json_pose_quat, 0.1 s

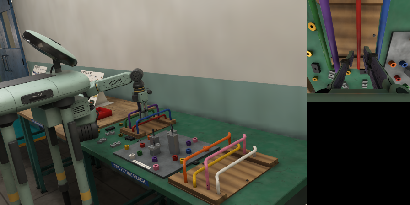R 637 91 91, 0 0 -100, -1 -100 0, 26. Base. Camera -365 -1365 652, 58 77 -27, 77 -62 -13
{"arm": {"position": [0.637, 0.091, 0.091], "rotation": [0.001, -1.000, 0.003, 0.002], "gripper": 0.026}, "base": [0.000, 0.000, 0.000]}

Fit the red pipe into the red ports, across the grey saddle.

{"arm": {"position": [0.638, 0.091, 0.085], "rotation": [0.001, -1.000, 0.002, 0.001]}}
